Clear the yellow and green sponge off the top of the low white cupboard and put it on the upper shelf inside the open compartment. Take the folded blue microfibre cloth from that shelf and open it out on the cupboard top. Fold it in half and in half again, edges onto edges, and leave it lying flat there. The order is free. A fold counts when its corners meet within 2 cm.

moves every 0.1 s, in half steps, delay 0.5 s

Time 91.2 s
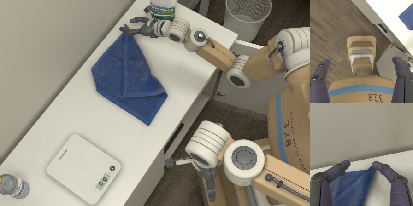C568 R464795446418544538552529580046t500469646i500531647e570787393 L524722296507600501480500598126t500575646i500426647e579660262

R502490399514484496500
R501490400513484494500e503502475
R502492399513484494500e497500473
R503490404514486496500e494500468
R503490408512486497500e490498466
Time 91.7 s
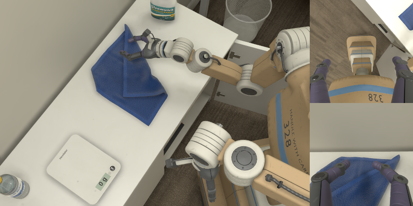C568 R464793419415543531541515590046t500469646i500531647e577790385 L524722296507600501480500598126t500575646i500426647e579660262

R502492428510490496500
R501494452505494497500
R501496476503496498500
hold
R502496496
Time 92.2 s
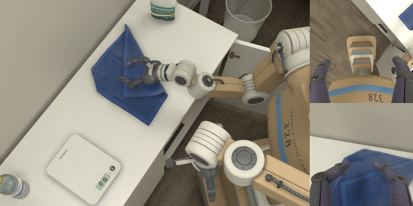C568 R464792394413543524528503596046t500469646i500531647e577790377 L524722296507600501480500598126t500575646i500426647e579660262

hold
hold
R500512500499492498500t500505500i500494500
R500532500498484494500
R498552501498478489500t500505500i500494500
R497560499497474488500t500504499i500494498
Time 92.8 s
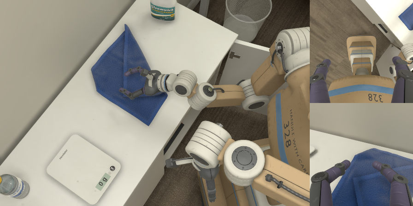C568 R464792387413544523525499597046t500469646i500531647e576790374 L524722296507600501480500598126t500575646i500426647e579660262

R502564499497476488500t500511497i500485495
R503554498497484492500t500501500i500499500
R503540498i500504502
R503528498i500507502
R502514499
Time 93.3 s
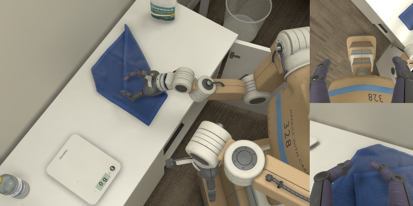C568 R463802387414550510511499599033t500475646i500524647e579791381 L524722296507600501480500598126t500575646i500426647e579660262

hold
R502496499
hold
Rt500505500i500496500
hold
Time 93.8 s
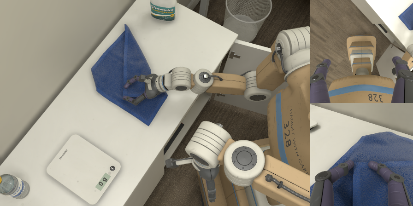C568 R463812387415553503504500600031t500476646i500523646e581791382 L524722296507600501480500598126t500575646i500426647e579660262

Rt500505500i500496500
Rt500505500i500496500
Rt500505500i500496500
Rt500505500i500496500
Rt500505500i500495500
Rt500505500i500495500
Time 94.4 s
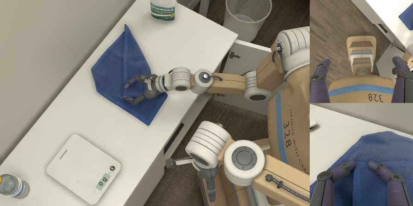C568 R463812387415553503504500600023t500481646i500520646e581791382 L524722296507600501480500598126t500575646i500426647e579660262

Rt500505500i500495500
Rt500505500i500494500
Rt500506499i500493499
Rt500507499i500495499
Rt500509496i500485494
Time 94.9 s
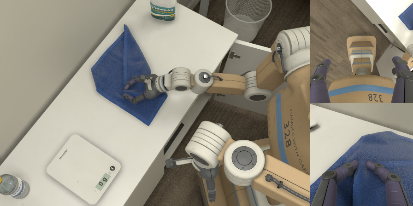C568 R463812387415553503504500600011t500488646i500516647e581791382 L524722296507600501480500598126t500575646i500426647e579660262

Rt500521488i500466482
Rt500532479i500452466
Rt500530479i500453464
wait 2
R508478502
R516462506
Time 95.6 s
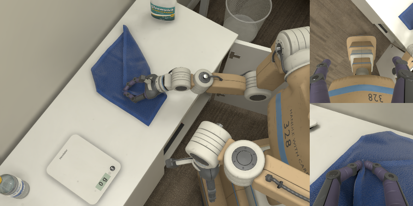C568 R463812387415553503504500600000t500495645i500512647e581791382 L524722296507600501480500598126t500575646i500426647e579660262

R517456508
R514462508e500500512
R509476504
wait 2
R502496499
R504492500499500503500
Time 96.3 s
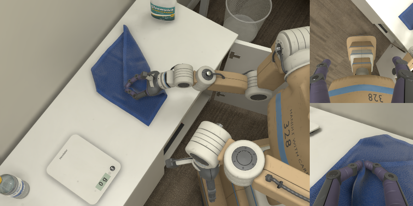C568 R466806388415553503504500600000t500495645i500512647e582791383 L524722296507600501480500598126t500575646i500426647e579660262

R517478508495500508500
R535462518492502514500
R552446526488502522500
R563436531486502526500
R572438539482502523500
R579448542481502519500
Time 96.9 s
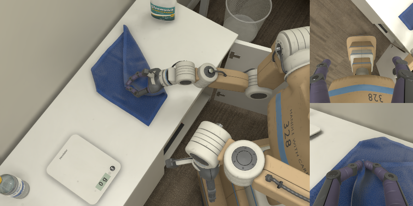C568 R467803389414552503504501600000t500495645i500512647e584791384 L524722296507600501480500598126t500575646i500426647e579660262

R589462548478500514500
R593476550477500508500
R592496548477500501500
R587514547478500495500
R580530544480500494500
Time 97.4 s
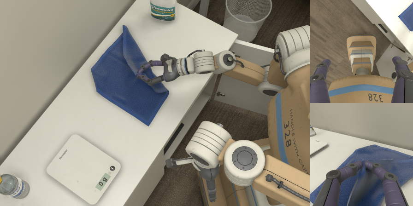C568 R482789397406535500505514599000t500495645i500512647e602790391 L524722296507600501480500598126t500575646i500426647e579660262

R569542537483500492500
R562550534485502491500
R554550530487502491500
R543548523490500495500
R535546518492500495500
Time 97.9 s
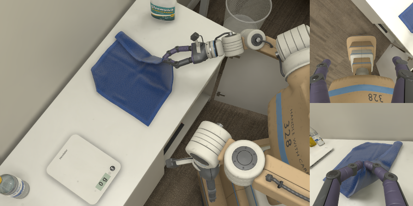C568 R505788410406533493505534594000t500495645i500512647e626778403 L524722296507600501480500598126t500575646i500426647e579660262

R527544513
R521538508497500499500
R512520504
hold
hold
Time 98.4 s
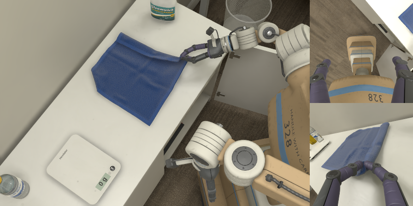C568 R519802417408538489508545589000t500496645i500512647e635773402 L524722296507600501480500598126t500575646i500426647e579660262

hold
hold
R504498502496502498500
R505500508491504494500
R506502513489506490500
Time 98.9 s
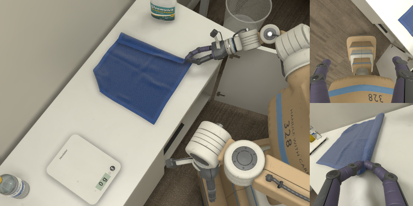C568 R523808419408538489509546588000t500496645i500512647e635773401 L524722296507600501480500598126t500575646i500426647e579660262

R508504516486508490500
R509502514487506491500
R507500507491504494500
hold
R503498501
hold
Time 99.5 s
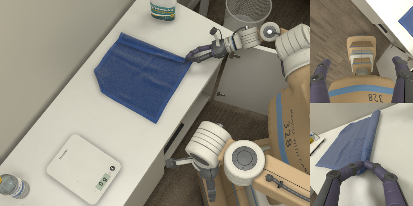C568 R524810422410543489515552584000t500496645i500512647e635772404 L524722296507600501480500598126t500575646i500426647e579660262

hold
Ri500454465
R502496499t500518488i500465477
Rt500495498i500492494
Rt500478501i500513499
Rt500476502i500518500
Rt500480502i500520502
Rt500493501i500509501
hold
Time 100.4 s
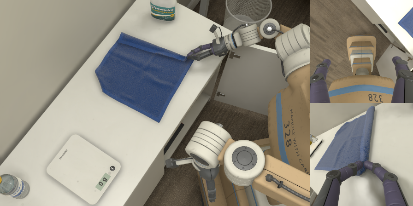C568 R524810423411545489518555582000t500495644i500512647e635771405 L524722296507600501480500598126t500575646i500426647e579660262

R502496499t500502500
R502494499
R504490500
R506486501
R507478503
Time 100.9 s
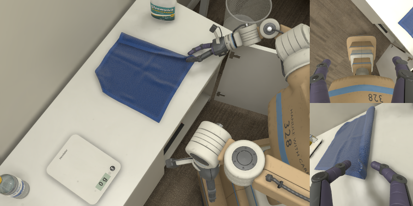C568 R524810423411545489518555582042t500470646i500529646e635771405 L524722296507600501480500598126t500575646i500426647e579660262

R507468503507500500500
R504460502519500500500
R488450507528498499500
R467446511532496499500
R439460515528498499500
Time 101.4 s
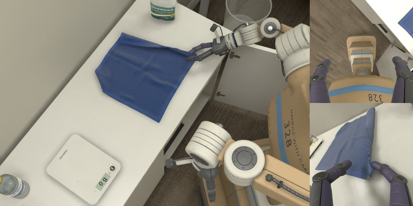C568 R525808424411545489518555582041t500471646i500529646e636770406 L524722296507600501480500598126t500575646i500426647e579660262

R415478519522498500500
R405484518521498499500
R400484518521498499500
R403484519522500500500
R401484520522500500500
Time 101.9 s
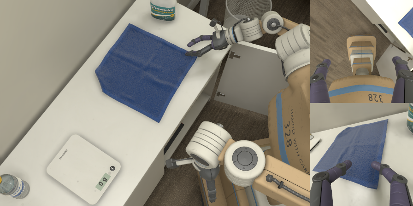C568 R520797426412548497517537591040t500472646i500529646e632769412 L524722296507600501480500598126t500575646i500426647e579660262

R403484519521498499500
R406486519519498500500
R407486518519498500500
R415488516518500498500e417488515
R441490511513500499500
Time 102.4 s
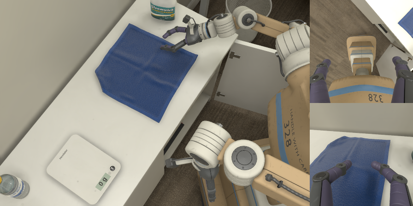C568 R494794432412548505516519597040t500472646i500529646e607775423 L524722296507600501480500598126t500575646i500426647e579660262

R465492505507500500500
R488496500
R499496498501500502500
hold
hold
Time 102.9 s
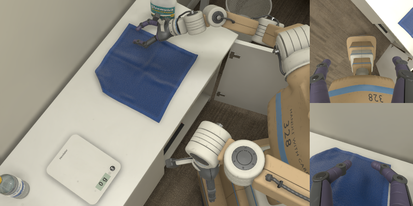C568 R470791437413547512515502599040t500472646i500529646e586773428 L523722296507600501480500598126t500575646i500426647e579660262

R502496499
hold
R497498488500498500500t500502500i500497500
R488502470500494500500t500507499i500490498
R476508451501490497500t500503499i500496499
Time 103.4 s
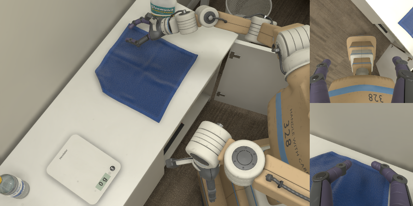C568 R467791438413547513515500599040t500472646i500529646e584773427 L524722296507600501480500598126t500575646i500426647e579660262

R465512434501486497500t500498500i500502500
R459514424501482497500
R457516418501482497500i500503501
R460520421500482496500
R463526426500484496500
R468536435500486496500
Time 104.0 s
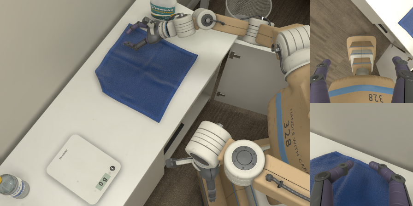C568 R463793431413548508510500600030t500476645i500523645e579774425 L524722296507600501480500598126t500575646i500426647e579660262

R474544443500486496500
R483546459501490497500e475502483
R493540478501494497500
R500532493
R503526498
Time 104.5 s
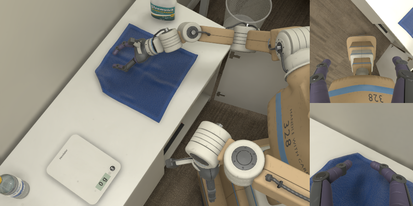C568 R452800410414551495494500600038t500472646i500527646e567776418 L524722296507600501480500598126t500575646i500426647e580660262

R503518498
hold
R502498499
hold
hold
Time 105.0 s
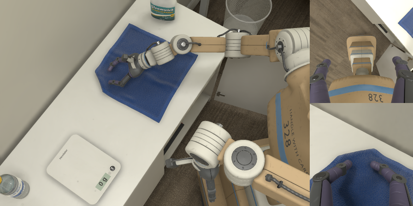C568 R448812403416553490488500599038t500472646i500527646e564777414 L524722296507600501480500598126t500575646i500426647e580660262

Rt500504500i500496500
hold
Rt500504500i500495500
Rt500504500i500495500
Rt500504500i500495500
Rt500504500i500495500
Rt500504500i500495500
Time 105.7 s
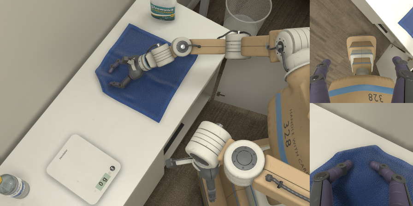C568 R448813403416553490488500599033t500475646i500525646e564777414 L524722296507600501480500598126t500575646i500426647e579660262

Rt500504500i500495500
Rt500504500i500495500
Rt500504500i500495500
Rt500504500i500495500
Rt500504500i500495500
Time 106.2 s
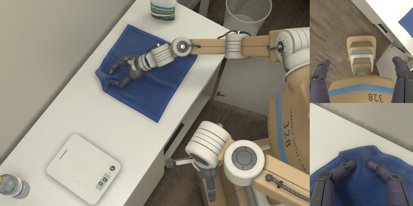C568 R448813403416553490488500599021t500480646i500518647e564777414 L524722296507600501480500598126t500575646i500426647e579660262

Rt500504500i500494500
Rt500505500i500494500
Rt500505500i500494499
Rt500505500i500493499
Rt500506499i500493499
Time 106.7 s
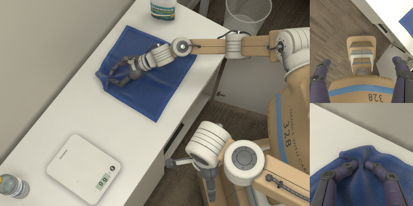C568 R448813403416553490488500599010t500486646i500512647e564777414 L524722296507600501480500598126t500575646i500426647e579660262

Rt500508497i500489495
Rt500521489i500470482
Rt500532479i500456466
Rt500535476i500452461
hold
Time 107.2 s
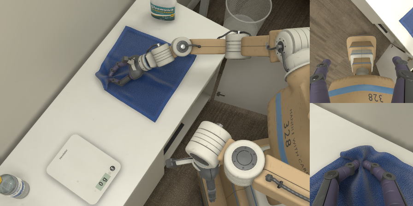C568 R448813403416553490488500599002t500490647i500509648e564777414 L524722296507600501480500598126t500575646i500426647e579660262

hold
R508478502499500503500
R515460505
R519444507500500504500
R520442506500500504500
R519446507
R515458505499500503500
R508472502
R504488500
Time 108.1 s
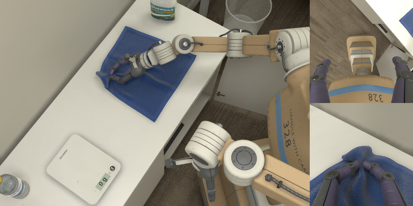C568 R451807404415552490488500599001t500491646i500508647e567777416 L524722296507600501480500598126t500575646i500426647e579660262

hold
hold
hold
hold
hold
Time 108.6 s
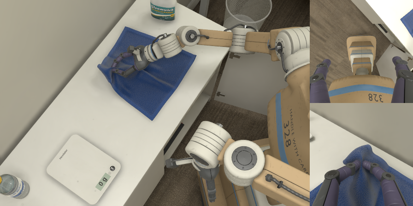C568 R453799405414550490488500599001t500491646i500508647e569776419 L524722296507600501480500598126t500575646i500426647e579660262

R517508504
R531518511
R537524514
R537526514500500500500
R536528512501500497500e531500511
R537528514500500496500
R535524514
R531520511501500497500
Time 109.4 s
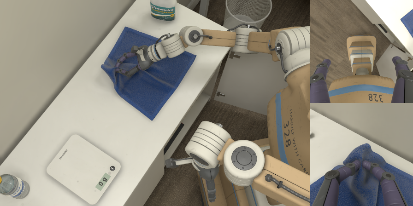C568 R458802407414550490488500599001t500491646i500508647e575777420 L524722296507600501480500598126t500575646i500426647e579660262

R518512505
hold
hold
R503496498
hold
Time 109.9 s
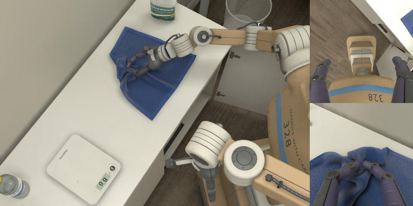C568 R467810411416553490488500599001t500491646i500508647e583777422 L524722296507600501480500598126t500575646i500426647e579660262

hold
hold
R495488496500496493500
R489480493502494485500
R480470491505490478500
R477466491505490471500
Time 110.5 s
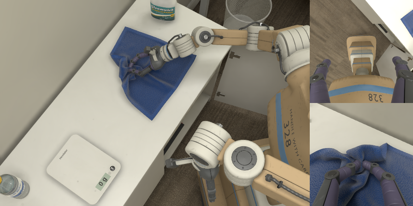C568 R468811411416553490488500599001t500491646i500508647e584777422 L524722296507600501480500598126t500575646i500426647e579660262

R485472495505492466500
R497482499506494465500
R509498504507496467500
R520508509507498470500
R531514511503498479500
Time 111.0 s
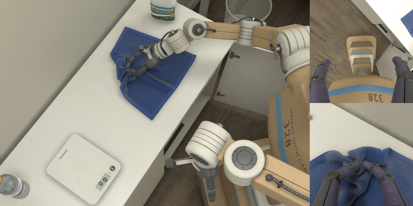C568 R464807410425565487482500598001t500491646i500508647e571771426 L524722296507600501480500598126t500575646i500426647e579660262

R539516513502498489500
R542518514503500493500
R535514511501500494500
R520508506
hold
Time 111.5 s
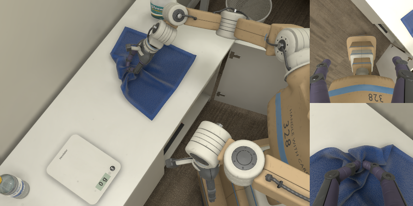C568 R467808412445583489480500598001t500491646i500508647e557762427 L523722296507600501480500598126t500575646i500426647e580660262

hold
hold
R494496494499502506500
R485492491497504514500
R473488484496504524500
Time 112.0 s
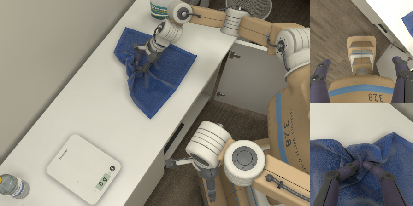C568 R473811414448585489480500598001t500491646i500508647e561763429 L524722296507600501480500598126t500575646i500426647e579660262

R464486480495506529500
R458488479496506531500
R453492475496506531500
R452498476497506528500
R452504476496506524500
R451508474497504521500
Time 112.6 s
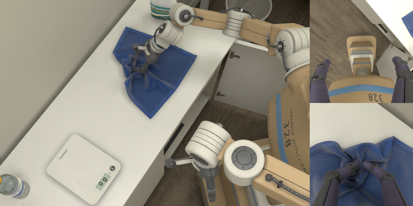C568 R469810412439578489482500598001t500491646i500508647e565768427 L524722296507600501480500598126t500575646i500426647e579660262

R452510476498504520500
R462508481499502517500
R470510483500502512500e483504480
R485504491
R496498498499500503500
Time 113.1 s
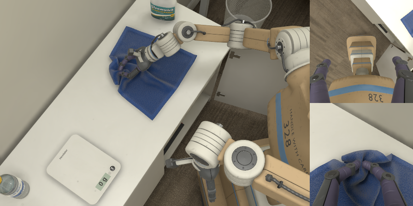C568 R455810406422561489487501599001t500491646i500508647e566775419 L524722296507600501480500598126t500575646i500426647e579660262

R502496499
hold
Rt500534477i500453462
R501500497t500522486i500466476
R501502497t500497497i500497494
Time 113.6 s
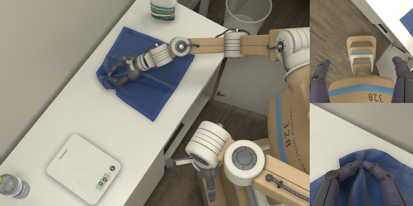C568 R447812403416554490488500599001t500491646i500508647e563776415 L524722296507600501480500598126t500575646i500426647e580660262

Rt500479500i500521499
Rt500476501i500526500
Rt500476501i500525501
R504494500t500484500i500511501
R506474498501506502500i500503500
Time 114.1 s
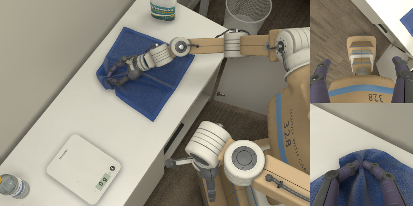C568 R447813403416553490488500599002t500490645i500508646e563776415 L524722296507600501480500598126t500575646i500426647e579660262

R506452498500512504500t500497500i500497500
R505442497502522506500t500515498i500482496
R503442493500532504500t500529493i500465488
R500454488499536503500t500504501i500504501
R497466488501538502500
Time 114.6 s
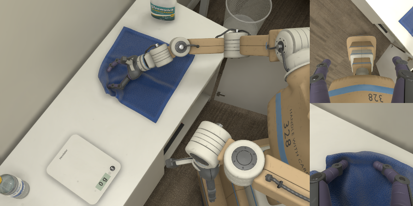C568 R447811403415553491490500599056t500460646i500533646e564776415 L523722296507600501480500598126t500575646i500426647e579660262

R497476488501540502500e461494472
R498478485500540500500e447482477
R497478488500540500500
R497478488502540499500
R497478488503540501500
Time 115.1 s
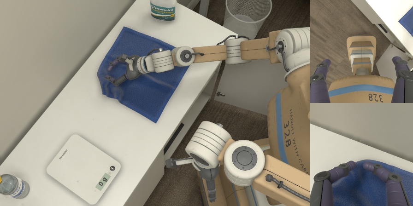C568 R447799402415550514517500599034t500472645i500523645e563779409 L524722296507600501480500598126t500575646i500426647e579660262

R498476489503536501500
R498480494503528501500
R500484496500518500500
R501490497500510500500
hold
